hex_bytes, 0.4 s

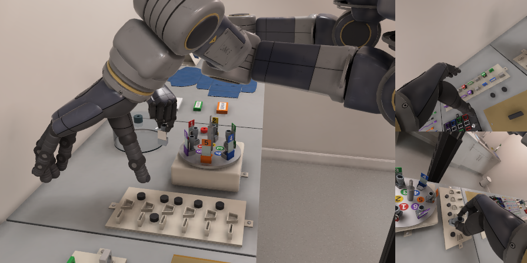R -85 409 859, -1 100 -1, 69 0 -73, 4, tips 15 33 124, 16 60 125, 6 44 64, -10 41 57, -22 41 51. L -126 253 396, 0 100 0, 98 0 -18, 96, tips 15 12 123, 21 -106 124, 4 -106 125, -13 -107 122, -28 -104 102. Base. Camera 612, 1 44 90, 100 -1 0

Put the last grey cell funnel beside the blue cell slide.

B9391171080D7FC19AFFF80F80B80180080080080080080080681E7ED800800800800800800800800800000800800800800800800800800800800800800800800800800800800
